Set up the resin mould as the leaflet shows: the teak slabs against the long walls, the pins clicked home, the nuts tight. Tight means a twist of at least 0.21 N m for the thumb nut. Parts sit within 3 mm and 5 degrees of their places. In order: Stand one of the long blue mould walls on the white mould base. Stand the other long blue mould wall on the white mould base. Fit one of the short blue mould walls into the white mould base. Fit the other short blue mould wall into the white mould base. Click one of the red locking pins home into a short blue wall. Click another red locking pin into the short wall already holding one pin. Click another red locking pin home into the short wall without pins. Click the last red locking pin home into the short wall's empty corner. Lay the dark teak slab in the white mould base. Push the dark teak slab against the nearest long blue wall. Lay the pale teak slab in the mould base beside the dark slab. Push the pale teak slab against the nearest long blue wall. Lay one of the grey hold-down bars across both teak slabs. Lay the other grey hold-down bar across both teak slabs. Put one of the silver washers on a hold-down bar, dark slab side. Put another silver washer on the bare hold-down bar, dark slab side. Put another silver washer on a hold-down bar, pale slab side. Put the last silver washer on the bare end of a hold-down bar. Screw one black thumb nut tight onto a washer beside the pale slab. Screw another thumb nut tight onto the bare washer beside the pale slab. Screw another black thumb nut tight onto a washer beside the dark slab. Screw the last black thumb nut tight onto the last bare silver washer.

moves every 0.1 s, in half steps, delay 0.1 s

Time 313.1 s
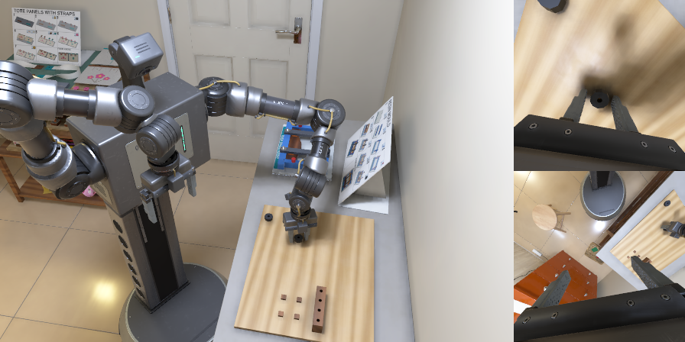C542 R448697437500600500569500572110e382610427 L534814506500600500598500519045e556714554

L500498500500500500474
L500500500
hold
hold
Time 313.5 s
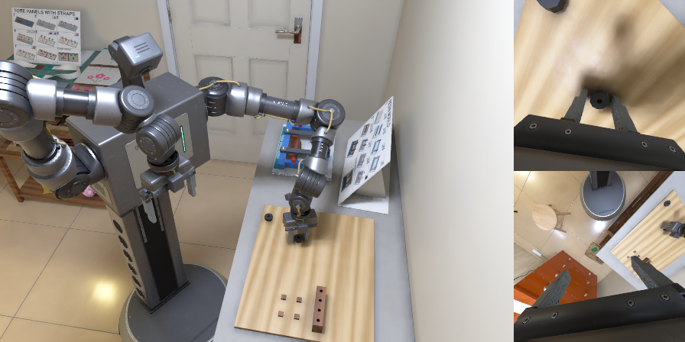C542 R448697437500600500569500572110e382610427 L534814506500600500598500519030e556715554

hold
hold
L500496500
L500486500
L500470500
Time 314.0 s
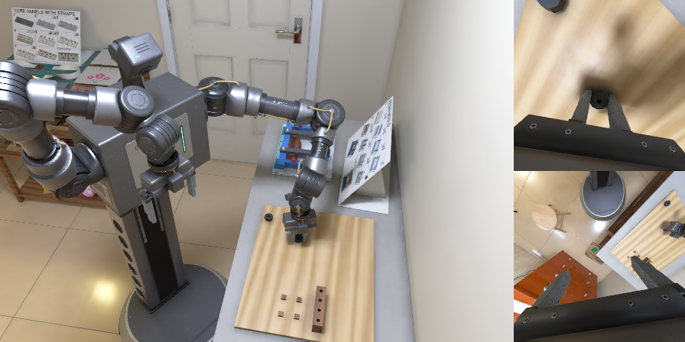C542 R448697437500600500569500572110e382610427 L534813506500600500598500519029e556714554

L500446500
L500426500
L500422500e508446507
L500430500e506440500
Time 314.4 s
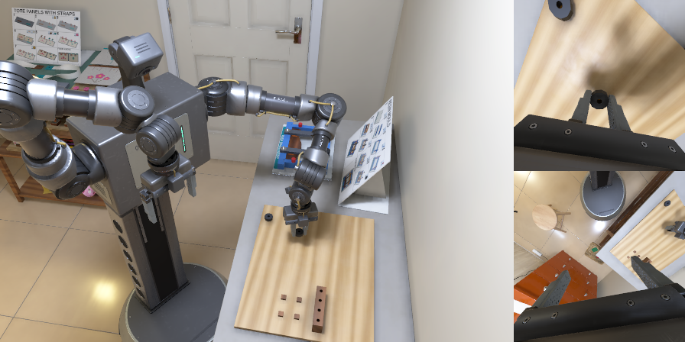C542 R448697437500600500569500572110e382610427 L534801506500600500598500519029e557705556

L500456500e504452498
L498478499e501474496
Le500488494
Re501500496
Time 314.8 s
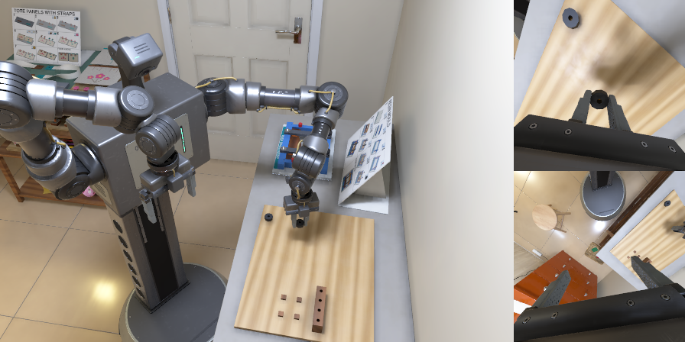C542 R448697437500600500569500572110e382609427 L534793505500600500598500519029e558698555

hold
hold
hold
hold
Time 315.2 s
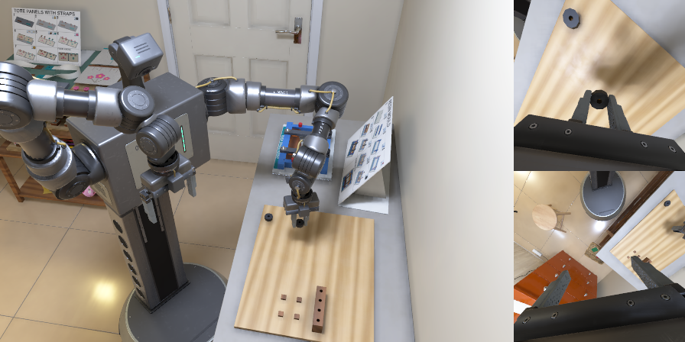C542 R448697437500600500569500572110e382610427 L534793505500600500598500519029e558699555

B500500504
B500500515
B500500531
R503500503 L502500504 B500500547
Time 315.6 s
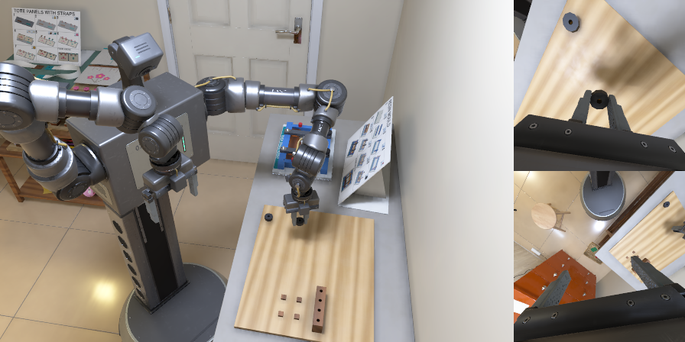C542 R451697439500600500566500575110e387610426 L535793511500600500597500523029e556699561

B500500559
B500500567
L500500503 B500500570
L499500502500498500500 B500500570
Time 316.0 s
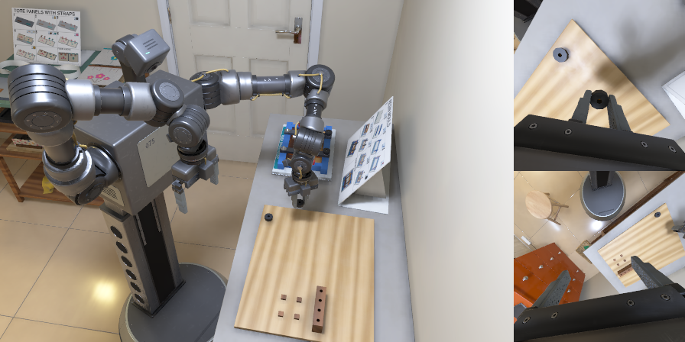C542 R467697450500600500551500586110e406610424 L535793536500600500591500541029e547699590

B500500566
L498498499 B500500558
B500500545
B500500529
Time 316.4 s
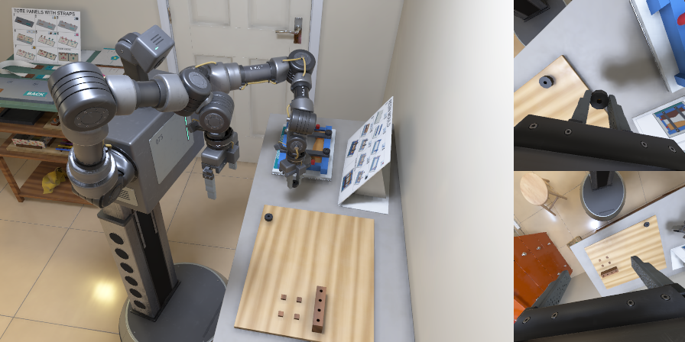C542 R479697462500600500535500594110e423610426 L531793559500600500582500557029e533699613

B500500513
R497500495 L500498494500502500500
hold
L500500497
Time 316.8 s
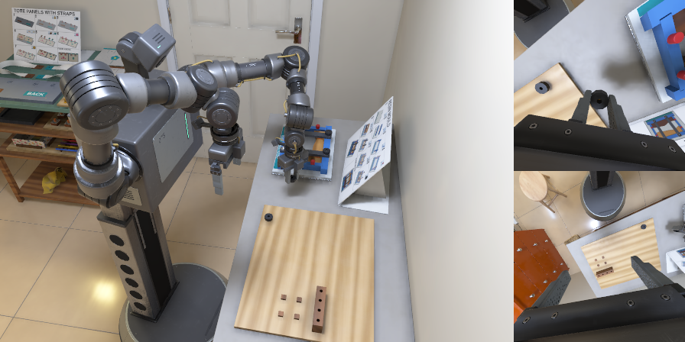C542 R480697463500600500533500594110e425610426 L530793561500600500582500558029e531699616

hold
hold
hold
hold
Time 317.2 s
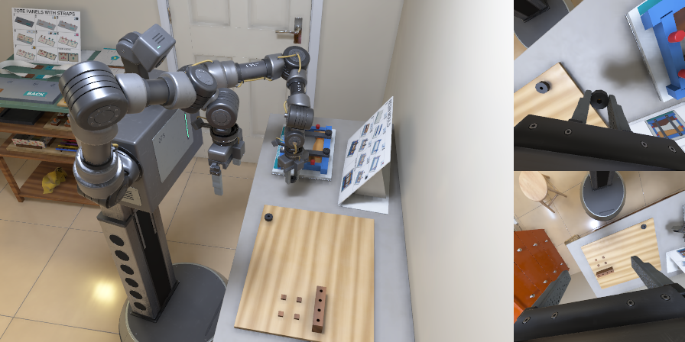C542 R480697463500600500533500594110e425610426 L531793561500600500582500558029e531699616

hold
L500500516500490500500
L500500537500478500500
L498500572500458500500
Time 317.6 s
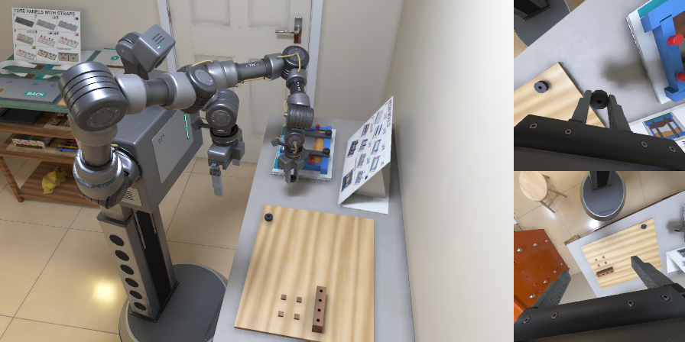C542 R480697463500600500533500594110e425610426 L531793564500600500577500564029e530699619

L496500602500442500500
L496500624500430500500
L495500634500422500500
L495502639502418501500
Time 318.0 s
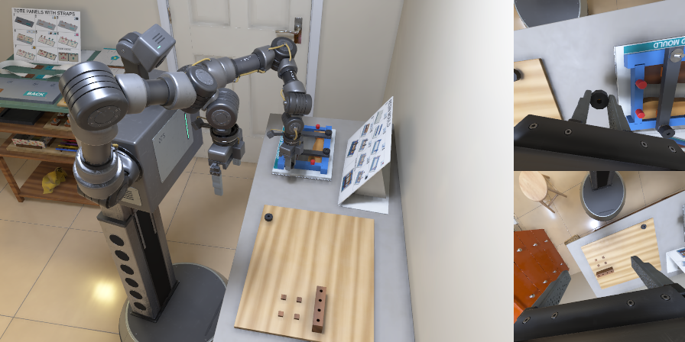C542 R480697463500600500533500594110e425610426 L530793588500600500539500592029e515699641

L496504635502418501500e406492596
L497506625502424501500
L498506612500434500500
L497504580500454500500
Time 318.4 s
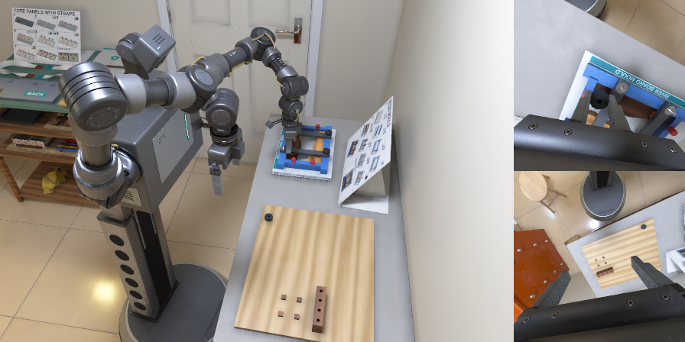C542 R480697463500600500533500594110e425610426 L529794615499600499485500599029e497699658

L498502548501472498500
L500500521503488500500
hold
hold
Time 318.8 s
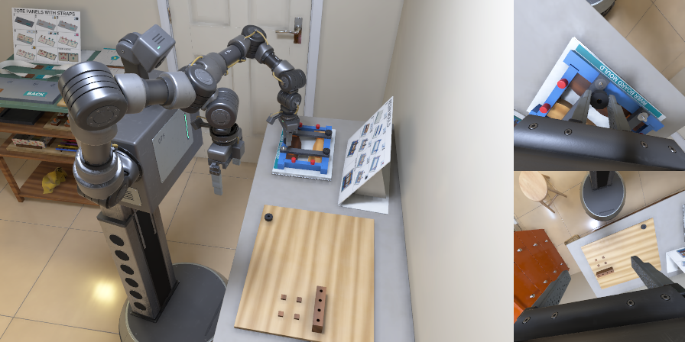C542 R480697463500600500533500594110e425610426 L528794621499600500472500596029e492699661

hold
L493502496
L486506495
L481510494
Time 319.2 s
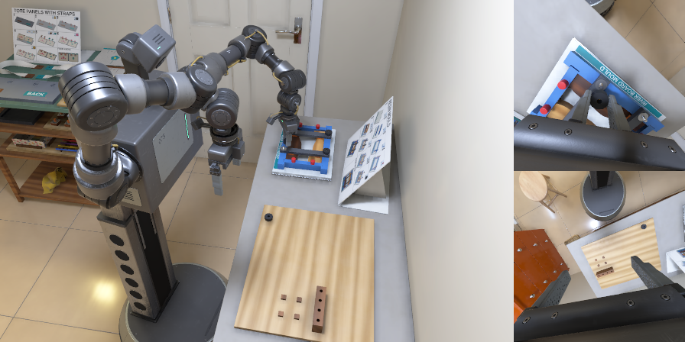C542 R480697463500600500533500594110e425610426 L527795621499600500472499596029e492699661

L481510494
L488510495
L496510499
L500512500
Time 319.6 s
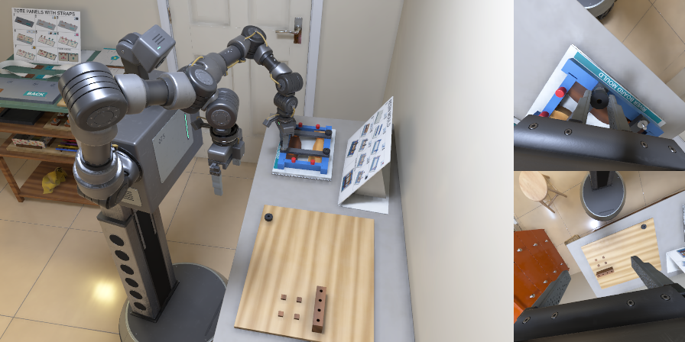C542 R480697463500600500533500594110e425610426 L525797620499600500472499596029e492700661

L502510501
L500506500
hold
hold
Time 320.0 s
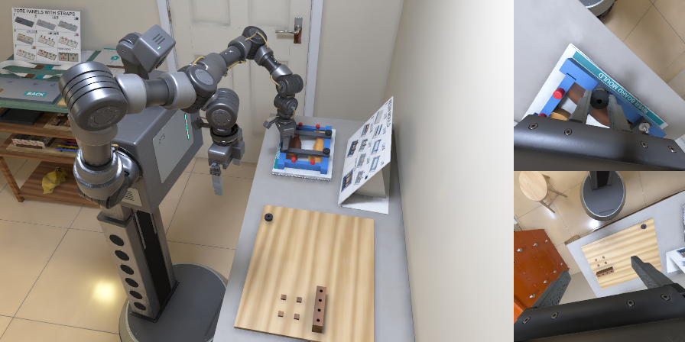C542 R480697463500600500533500594110e425610426 L525799620499600500472499596029e492700661

hold
L500504500498500499500
L500510500498502499500
L500508500500520497500
L500504500501544498500
